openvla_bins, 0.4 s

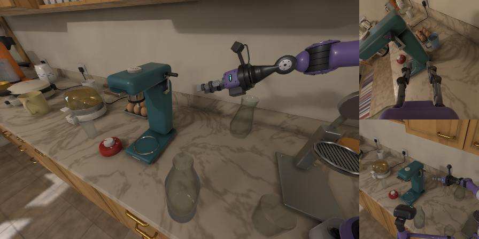R 84 -100 426, -73 10 68, 68 -2 73, 34. Camera 423, 0 -82 -58

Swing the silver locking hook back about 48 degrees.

105 113 120 152 87 161 105
